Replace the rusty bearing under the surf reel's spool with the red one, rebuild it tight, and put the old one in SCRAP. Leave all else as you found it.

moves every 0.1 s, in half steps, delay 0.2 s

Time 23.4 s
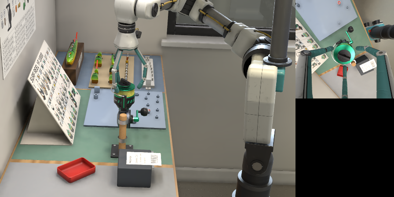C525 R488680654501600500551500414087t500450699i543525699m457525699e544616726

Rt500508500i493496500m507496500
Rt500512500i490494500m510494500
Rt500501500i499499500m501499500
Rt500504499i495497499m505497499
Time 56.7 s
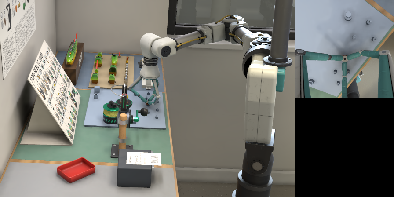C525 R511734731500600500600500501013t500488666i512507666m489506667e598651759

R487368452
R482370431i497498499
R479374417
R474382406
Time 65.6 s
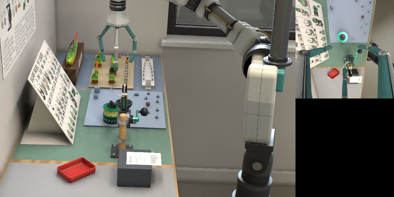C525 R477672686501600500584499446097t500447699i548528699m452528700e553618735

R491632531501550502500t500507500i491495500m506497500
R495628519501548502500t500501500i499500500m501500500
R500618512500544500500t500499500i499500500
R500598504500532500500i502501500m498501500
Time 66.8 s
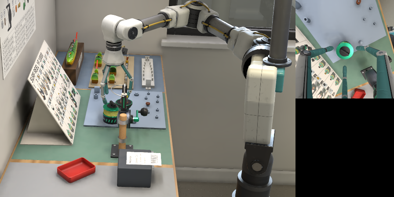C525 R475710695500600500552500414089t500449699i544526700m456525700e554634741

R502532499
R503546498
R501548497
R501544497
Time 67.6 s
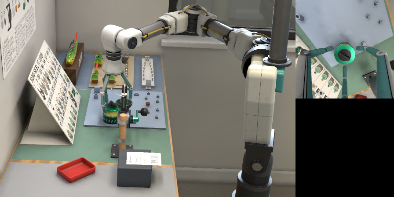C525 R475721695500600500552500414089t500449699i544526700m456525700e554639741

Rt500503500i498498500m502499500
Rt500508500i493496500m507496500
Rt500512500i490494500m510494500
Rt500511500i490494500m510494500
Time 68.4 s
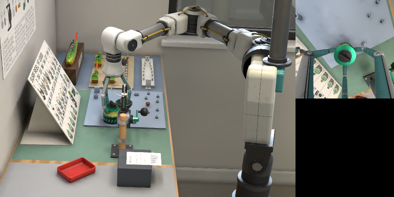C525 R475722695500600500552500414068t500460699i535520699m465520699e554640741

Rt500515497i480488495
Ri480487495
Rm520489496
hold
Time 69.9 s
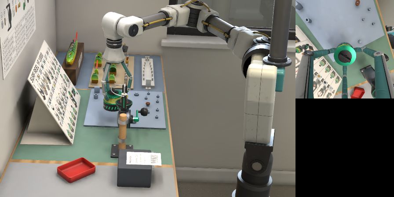C525 R475701694500600500552500414065t500462698i534520699m466520699e555629740

R517350450
R521354438
R526360426
R529370413e484434454
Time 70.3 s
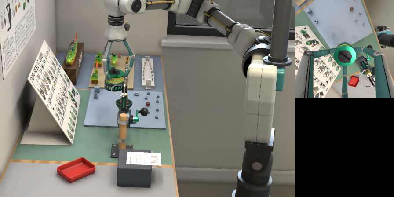C525 R477678688500600500552500414064t500462698i534519699m467520699e554618735

R536384400e484432449
R540408383e482438446
R542438375e480450447
R539490386
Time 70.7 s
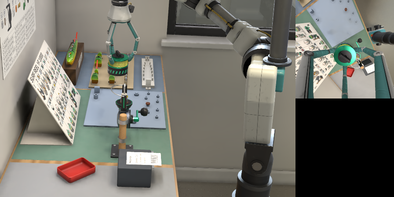C525 R481658674500600500552500414064t500462698i534519699m467520699e551607728

R533534406
R523562440
R513570467
R506566487e492532514
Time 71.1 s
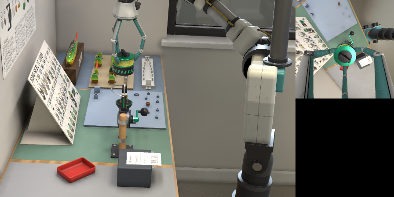C525 R487657657500600501552501414064t500462698i534519699m467520699e547605722

R503558493e497526514
R502538496
R502520496
hold
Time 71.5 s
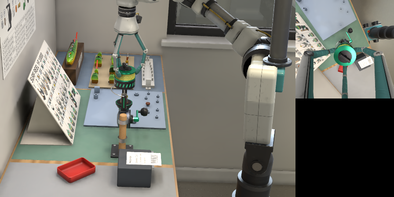C525 R487668655500600500552500414064t500462698i534519699m467520699e546609724

hold
hold
hold
R501500497
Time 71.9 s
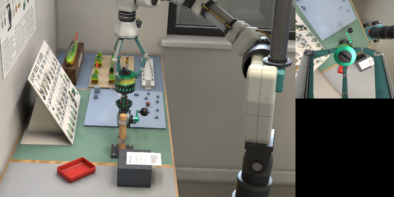C525 R487669655500600500552500414064t500462698i534519699m467520699e546609724

R501504497
R502508496
R502510496
R502512496
R501510497i480489496
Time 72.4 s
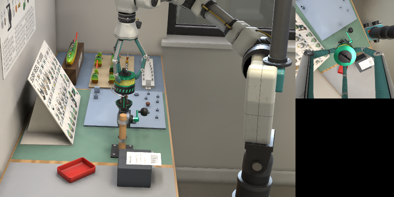C525 R487671655500600500552500414064t500462698i534519699m467520699e546610724

R501508497
hold
hold
hold
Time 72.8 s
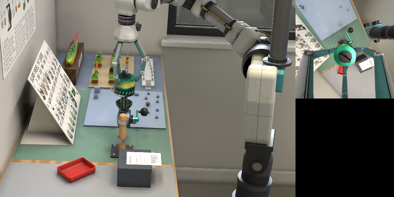C525 R487673655500600500552500414064t500462698i534520699m467520699e546611724

R502512496
R502528496
R502536496
R502534499
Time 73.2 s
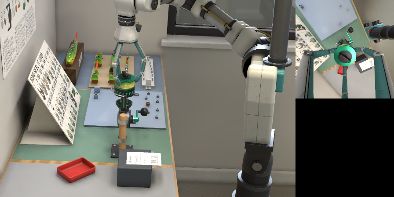C525 R487674655500600500552500414064t500462698i534520699m467520699e546612725

R502528499
R501522497t500510499i485492497m515491497
R502514496t500503499i495497499m505497499
Rt500499500i501500500m499500500
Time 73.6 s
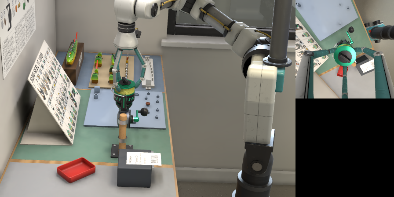C525 R487680655500600500552500414064t500462698i534520699m467520699e545615726

Rt500499500m499501500
Rt500498500i501501500m499501500
Rt500498500i502501500m499501500
Rt500494500i505503500m495503500
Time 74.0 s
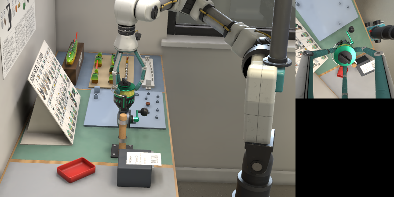C525 R487681655500600500552500414069t500460699i536521699m465521699e545615726

Rt500492500i508504500m492504500
Rt500493501i506503500
Rt500496501m496502500
hold
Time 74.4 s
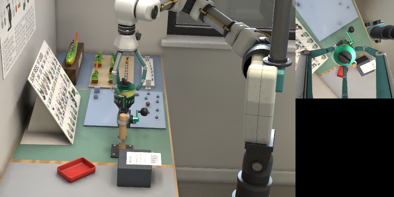C525 R487681655500600500552500414084t500452699i543524699m458524699e545615726

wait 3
R501486497
R501472497e506484499
R504458495
R511456491
R538466482
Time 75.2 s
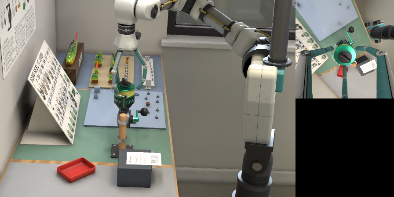C525 R487679655500600500552500414087t500450699i543524699m457525699e545613725

R567478472
R572490453
R557494436e496478481
R526496426e479482464
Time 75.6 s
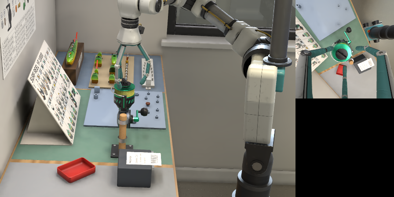C525 R493674652500600500552500414087t500450699i543524699m457525699e547610726

R500498430e470488457
R475500447e468496458
R460500468e472506468
R450500495e482512485
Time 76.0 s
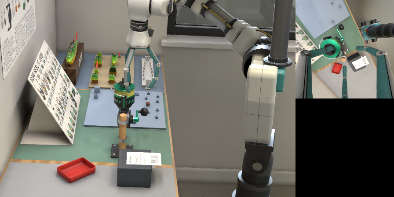C525 R497674641500600500552500414087t500450699i543524699m457525699e543607719

R451500520e492518502
R469500542t500498500e509516523
R494500552t500496500e524514540
R521498548
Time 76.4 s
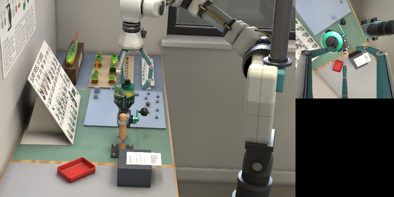C525 R490674641500600500552500414085t500453699i543524699m457525699e541609718

R544498534t500496500
R555498509
R554498484
R538498459t500501500
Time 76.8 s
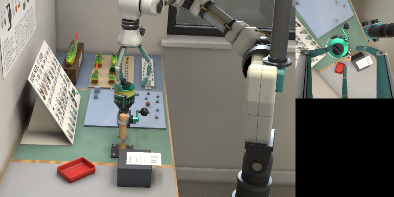C525 R493674649500600500552500415088t500448699i543524699m457525699e546610724

R518498445
R490500443t500504500e473492463
R467498452
R451500476t500505500
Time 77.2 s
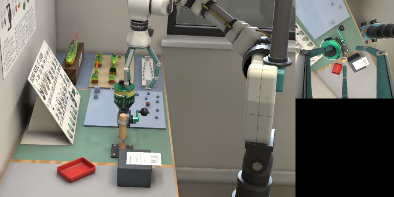C525 R498674644500600500552500414090t500446699i543524699m457525699e544608721

R444500500500500500500
R456502528
R478500548
R506498552t500497500
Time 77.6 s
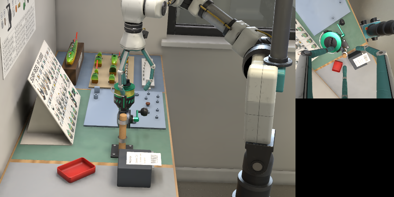C525 R491674640501600500551500414084t500454699i543524699m457525699e541609717

R529498548t500496500e535506547
R548498525t500496500e534496538
R557498501t500496500
R549498473t500498501
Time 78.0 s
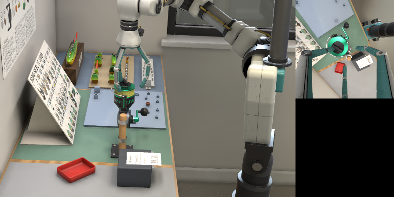C525 R491674648500600500552500414086t500451699i543524699m457525699e545610723

R534498452t500500501
R506498443
R483500445t500504500
R460500461t500505499
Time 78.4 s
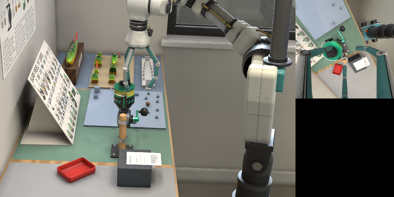C525 R498674645500600500551500414090t500445700i543524699m457525699e545608722

R448500482t500505499
R448500510e491512496
R460500535e509510518
R487498549
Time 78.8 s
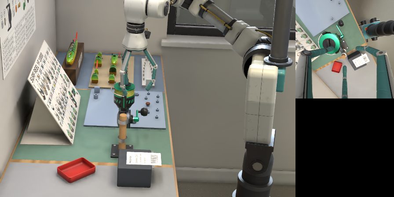C525 R493674640500600500551500414085t500453699i543524699m457525699e540609717

R513498553t500496501
R535500540t500495501
R551500519
R552498490t500497500
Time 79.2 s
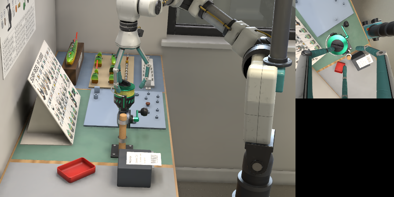C525 R490674647500600500552500414085t500452700i543524699m457525699e544610722

R544498469
R529498466
Rt500503499
hold
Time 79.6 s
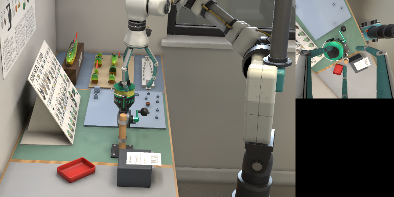C525 R497675647500600500552500414090t500446700i543524699m457525699e546609723

Rt500505499
Rt500504500
Rt500504500
Rt500504500
